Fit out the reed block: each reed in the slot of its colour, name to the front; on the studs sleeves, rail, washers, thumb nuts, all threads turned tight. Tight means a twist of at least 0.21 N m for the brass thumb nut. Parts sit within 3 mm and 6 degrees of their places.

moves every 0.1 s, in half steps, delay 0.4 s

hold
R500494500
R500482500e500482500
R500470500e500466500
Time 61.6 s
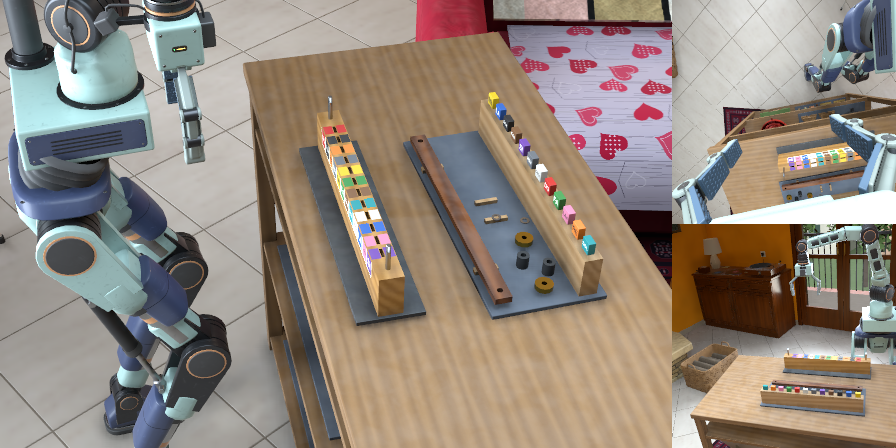C540 R447707550500600499472501596138e418628633

R500468500e502464500
R500478500e502476500
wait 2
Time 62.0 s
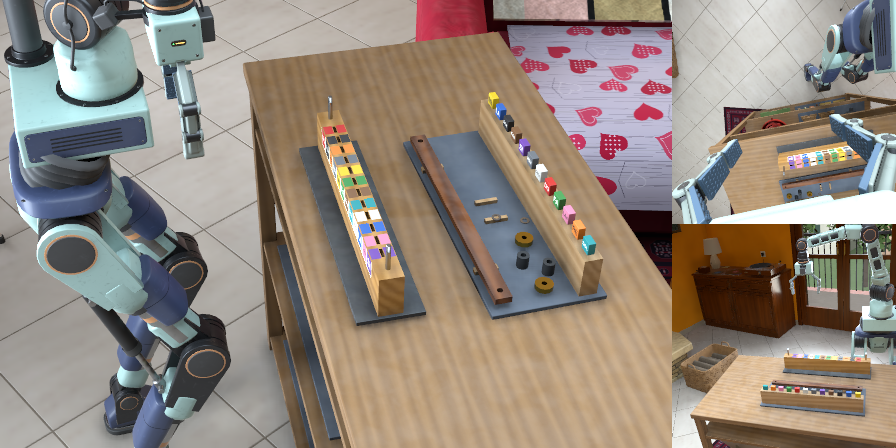C540 R447703550500600499472501596138e418624633

hold
hold
hold
B500498500
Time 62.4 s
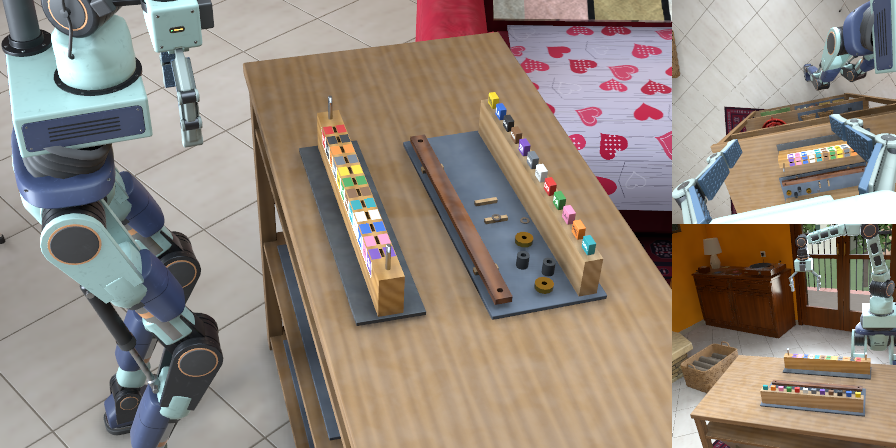C540 R447700550500600499472501596138e418621633

B500495500
B500491499
B501487498
B501484498
B501480498
B501477498
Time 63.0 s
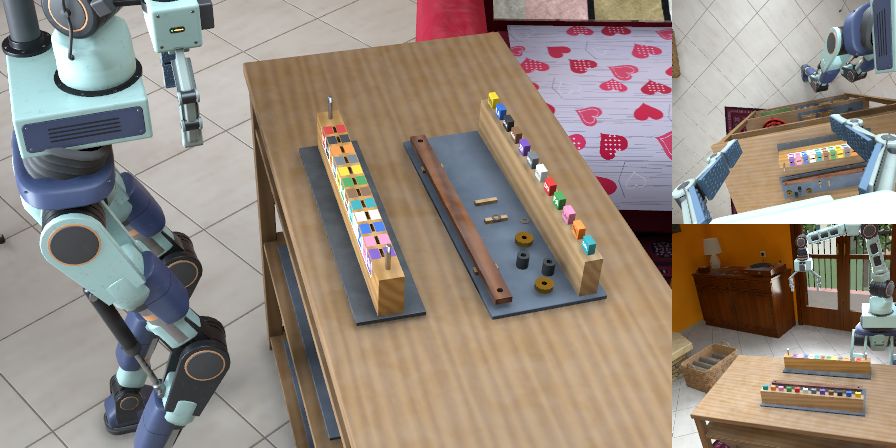C540 R447700549500600499472501596138e418621631

B501473498
B501471497
B501469497
B502467497
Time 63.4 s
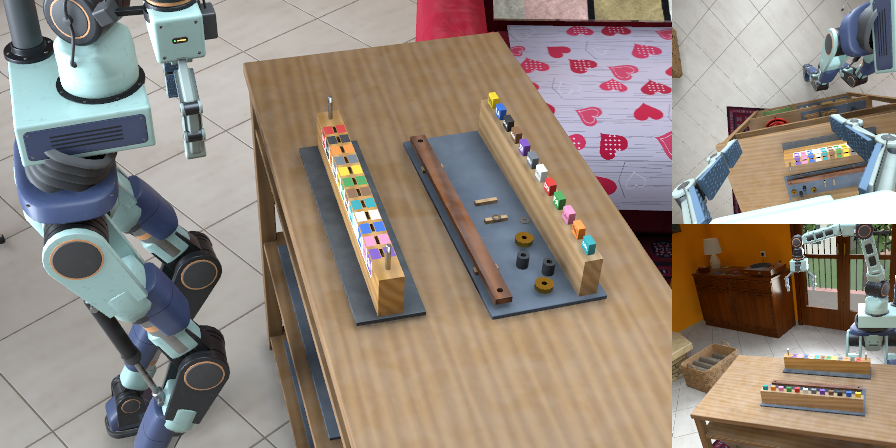C540 R449700541500600499473501596138e421621623

B502465496
B502463496
B501462496
B501462496
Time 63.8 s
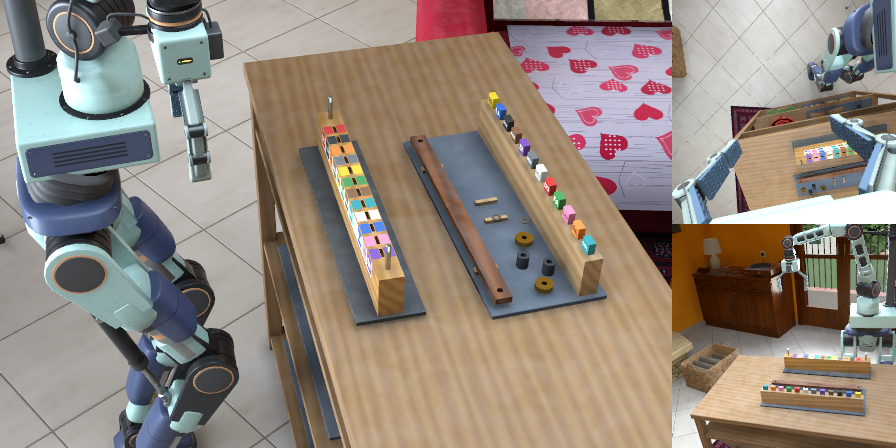C540 R451700530500600499474501596138e424621613

B501462496
B502463497
B502463497
B502465496
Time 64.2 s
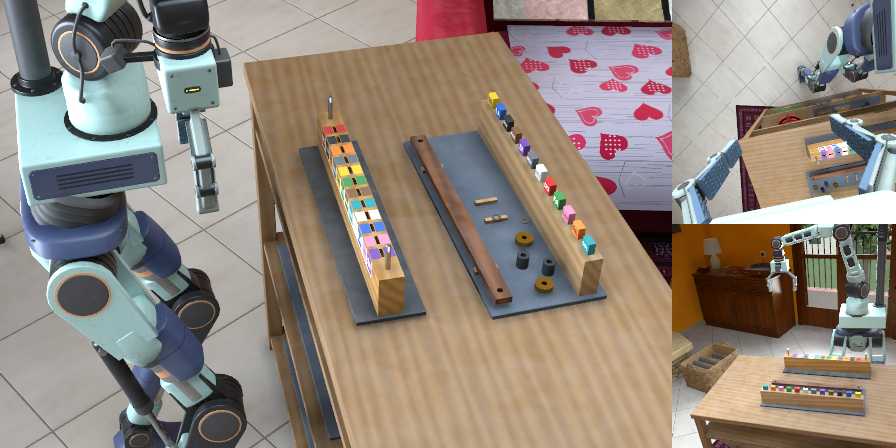C540 R456700512500600499475501597138e430621594

B501466496
B501469497
B501471497
B501473497
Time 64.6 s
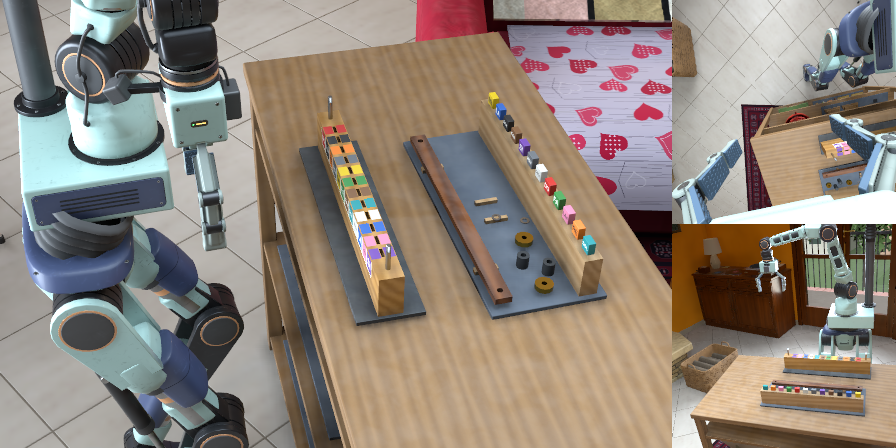C540 R460700496500600499476501597138e435621578

B501477498
B501480498
B501484498
B501488499
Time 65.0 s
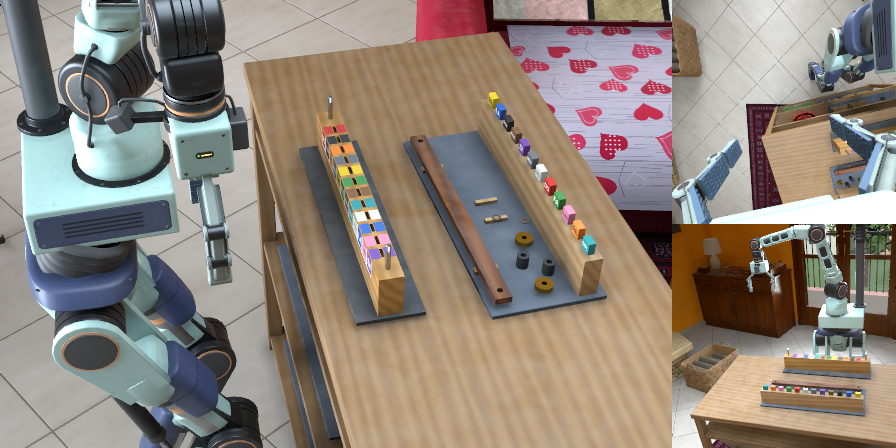C540 R462700482500600499477501597138e438621565

B500491500
hold
hold
hold
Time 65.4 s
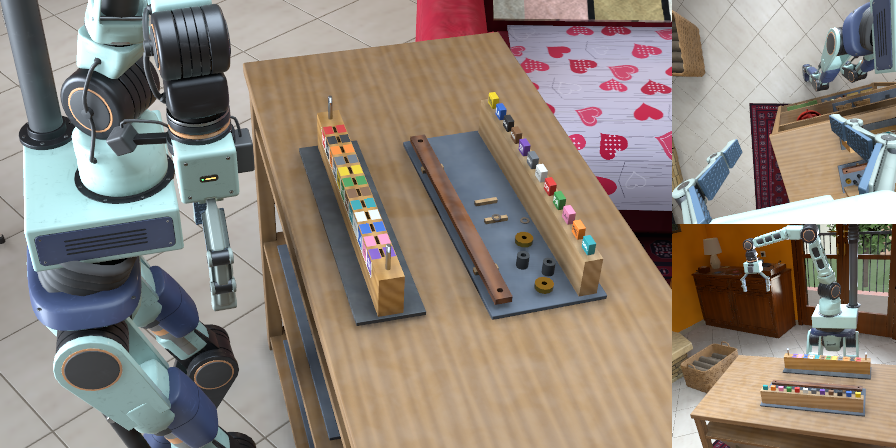C540 R464700474500600499478501597138e440621558

hold
hold
R517508518500494500460
R539516540500486500460
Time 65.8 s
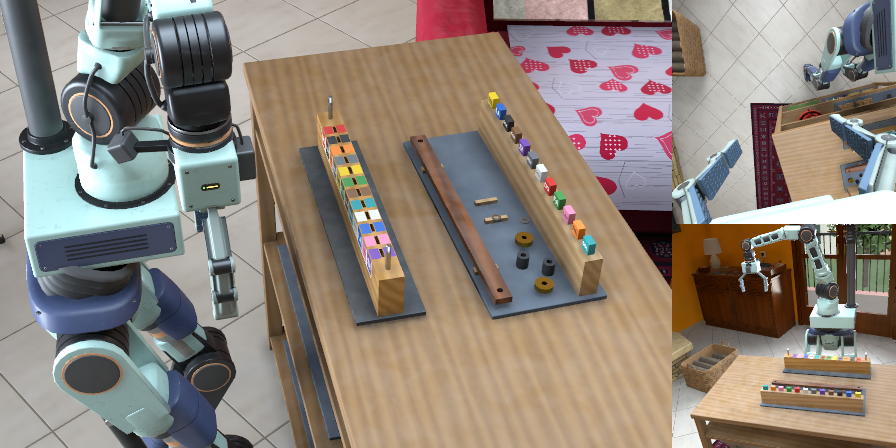C540 R464700472500600499478501597138e440621557

R556522558500480500460
R564526566500476500460
R570528573500474500460
R570528573500474500460
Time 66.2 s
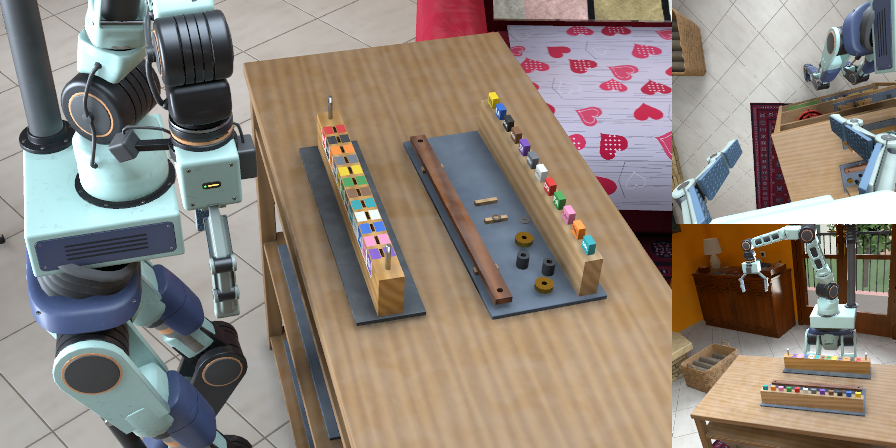C540 R467701475500600499474501597136e439621559

R568528571500474500460
R568530571502474500460
R571530575502472500469
R570530573502474500500
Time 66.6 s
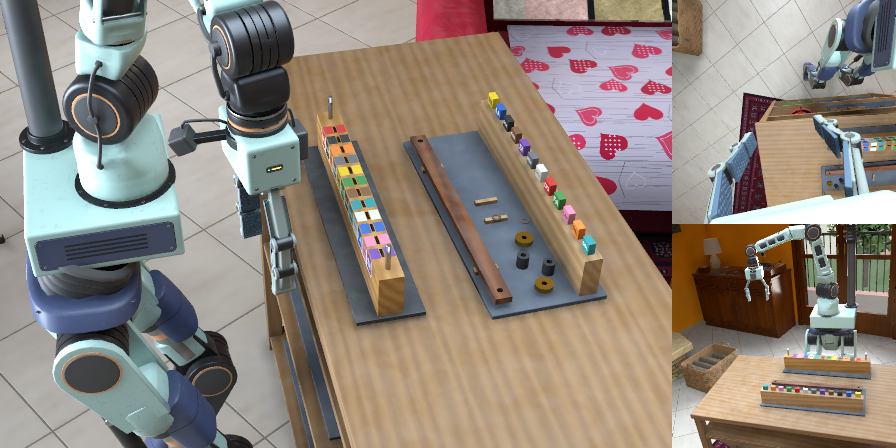C540 R482707490500600499457501590083e436619564

R570530571501474498500
R570530571501474498500
R570528573500474498500
R570528573500474500500
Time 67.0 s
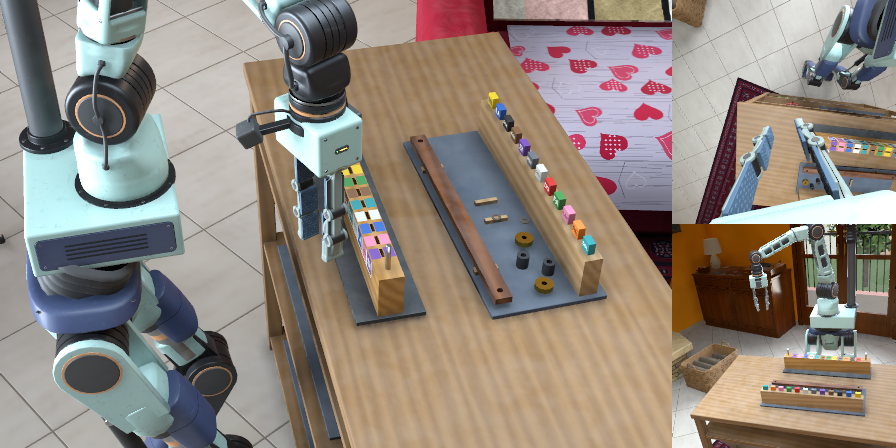C540 R497714506500600499439501580030e438619566

R570528571500474500500
R570530573502474500500
R568530571501474498500
R570530573501474498500
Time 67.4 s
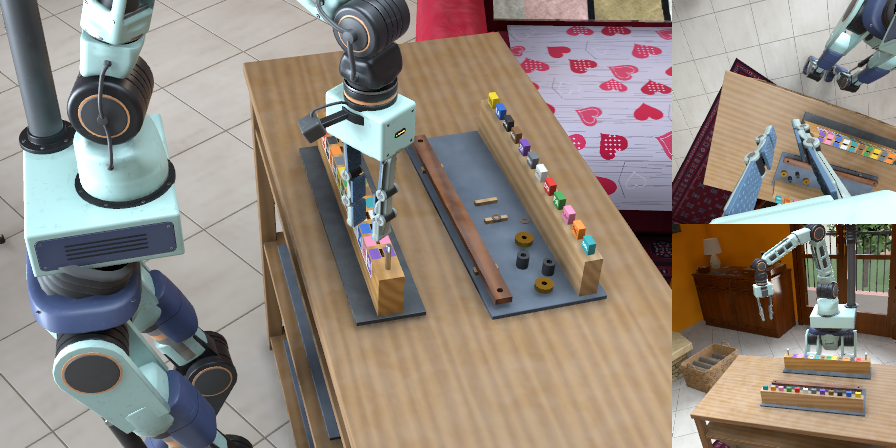C540 R512720522500600499425501566031e445621569

R570530573500474498500
R570528571500474498500
R570528571502474500500e552528524
R570530573502474500500
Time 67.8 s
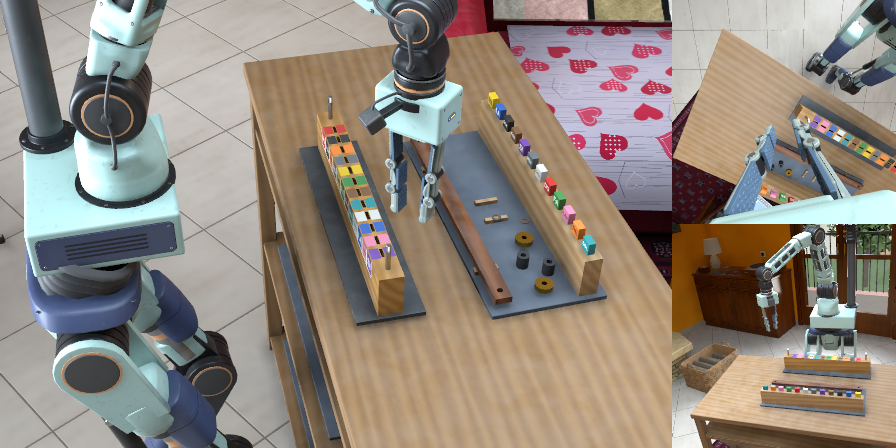C540 R528727538500600499413501549031e455625572

R570530571501474498500
R570530573501474498500
R568528571500474498500
R570530571500474498500
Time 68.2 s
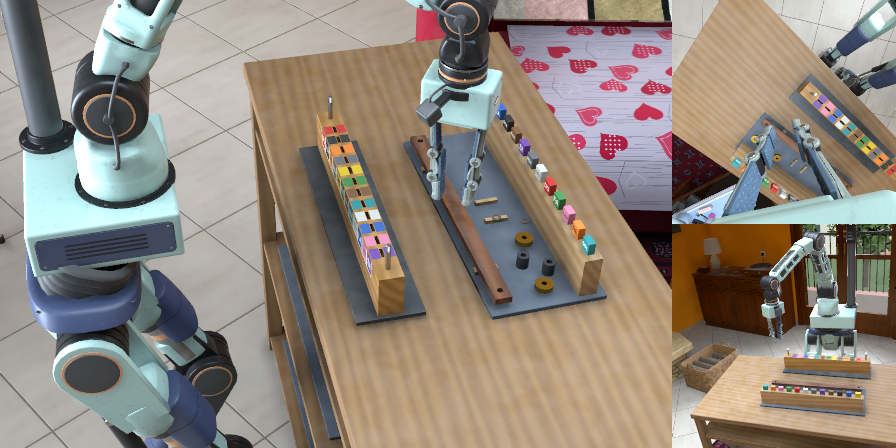C540 R543733554500600499405500531031e467631577

R570530573501474498500
R570530571501474498500
R570530571501474498500
R570532571500474498500
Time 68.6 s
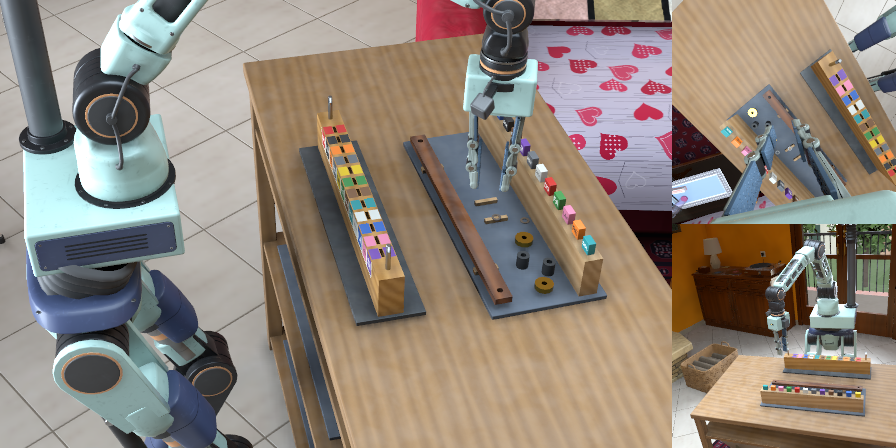C540 R558739570500600499401500512031e479641582

R566540566500474498500
R561546563502476500500
R544544542502484500500
R524538521501492498500
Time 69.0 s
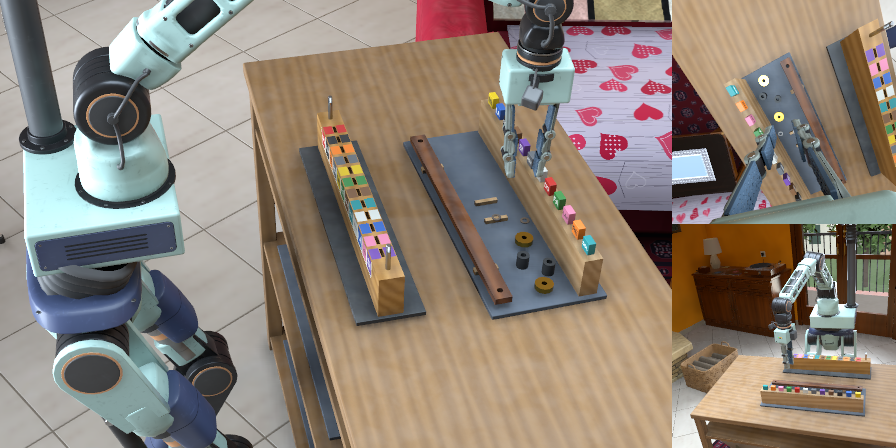C540 R574746586500600500400500492031e491655586

R510522508
hold
hold
hold
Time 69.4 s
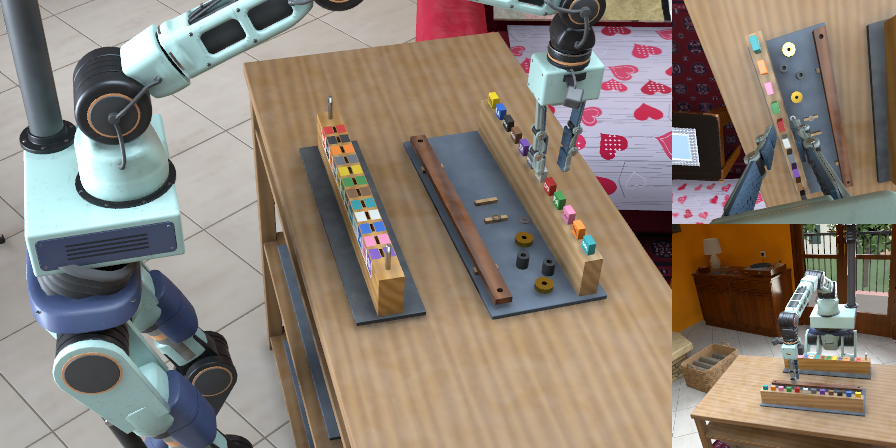C540 R585756598499600500403499477031e500671589

hold
R496510501
R494522501
R497534503
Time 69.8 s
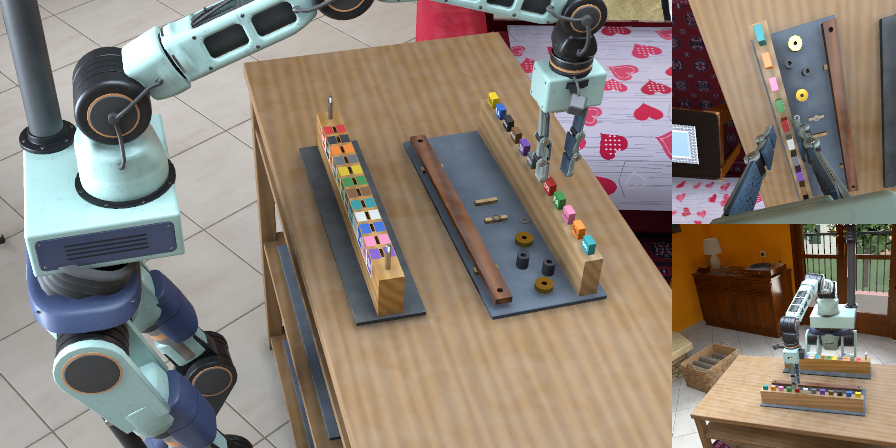C540 R586757599501600500403501476031e500671589

R500538500
R500524500
R500508500
hold
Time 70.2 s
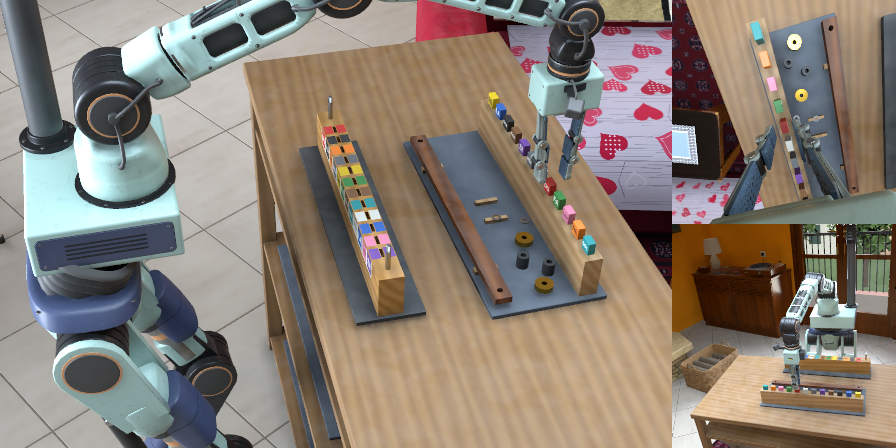C540 R585761599501600500403501476031e500672590

hold
R500500500500500498478
hold
hold
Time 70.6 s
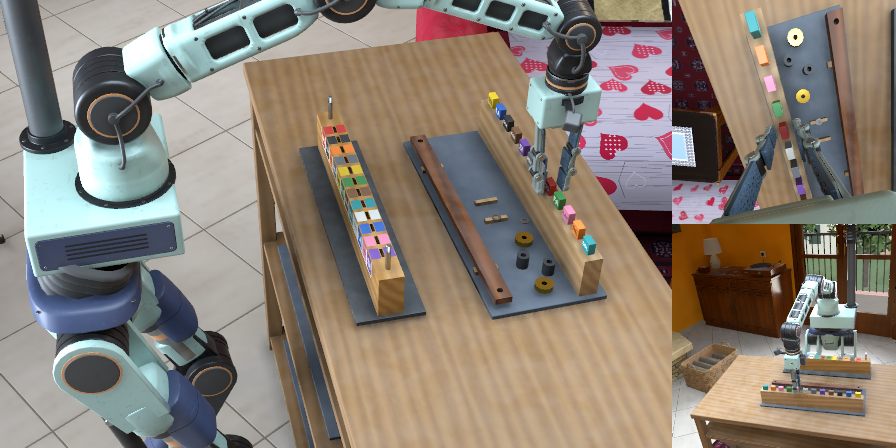C540 R585765599501600500403501476031e500673590

hold
R500500500
hold
R500496500500500502496
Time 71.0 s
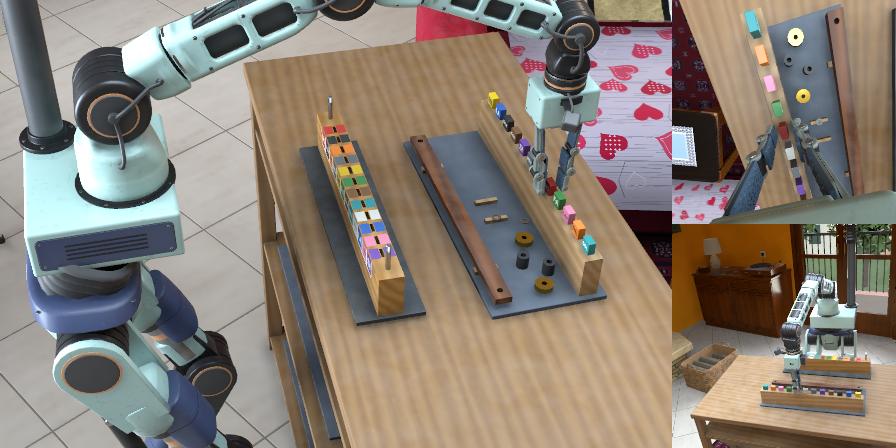C540 R585765599502600500403501476023e500672590

R500478500
R500456500e491486506
R500438498
R500432500
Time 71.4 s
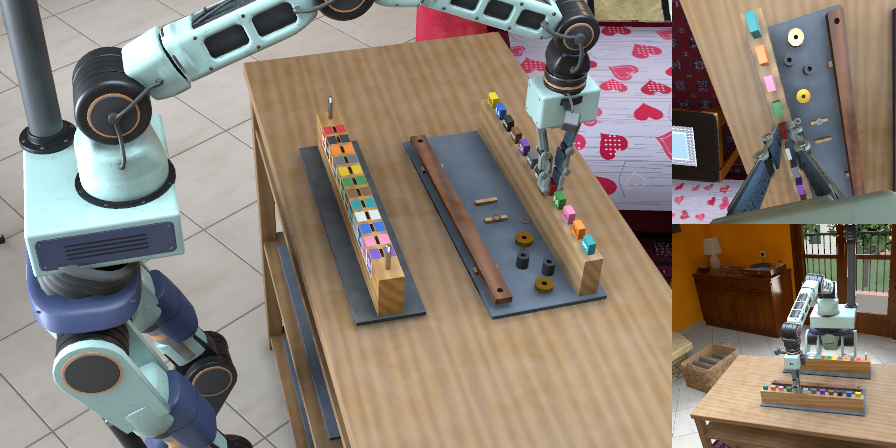C540 R585765599501600500403501476011e500672590

R500432500
R497432503
R474438513
R447448526498502500500
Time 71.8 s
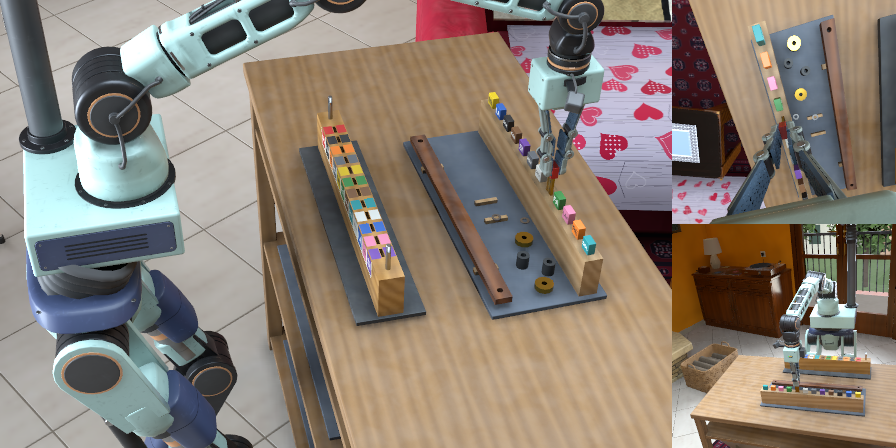C540 R585753599501600500403501476011e498669590

R425464540
R414482545
R409494546
R409496546
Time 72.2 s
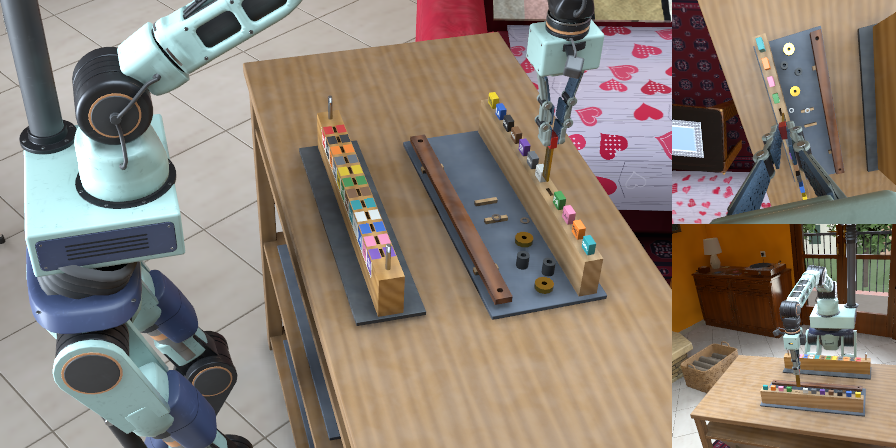C540 R581741601501600500403501476011e495663590

R410500546
R410500546
R410500546
R411498547500502500500
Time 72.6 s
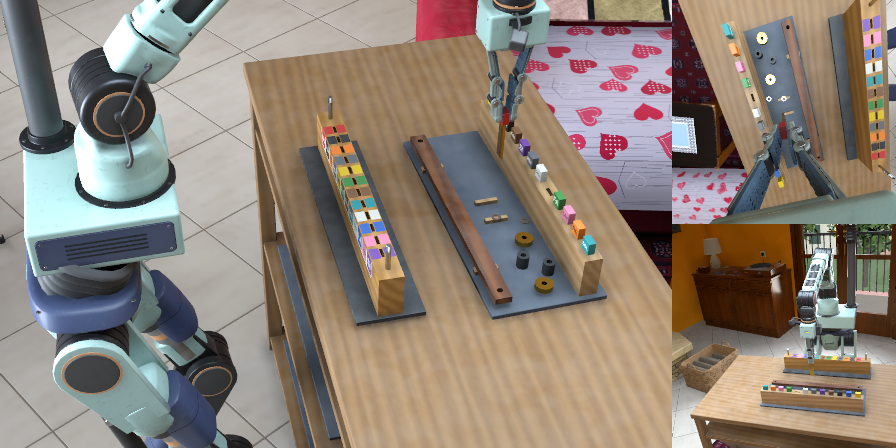C540 R560737612502600500403502477011e476642595

R411500547
R409498548
R407500547
R407500547
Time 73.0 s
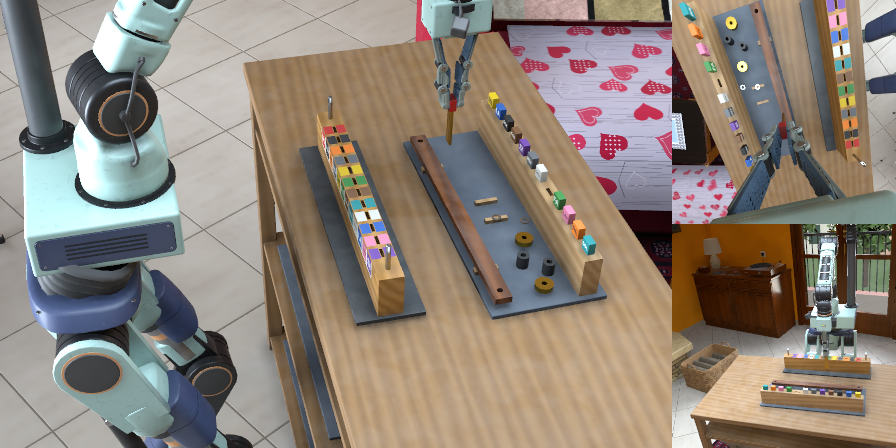C540 R540737622502600500403502478011e462632597

R410500546
R412504545
R414514545500502502500
R422524541
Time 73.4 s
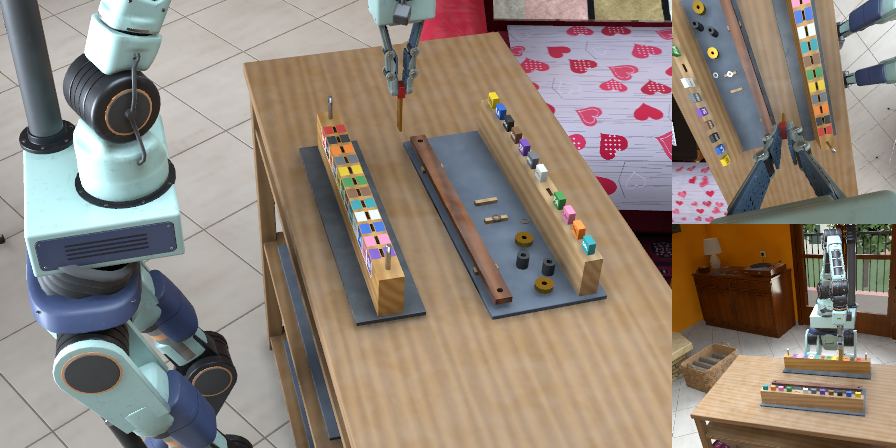C540 R522737631502600500402502478011e453627596

R445532528e486500516
R470534514
R489522505
hold
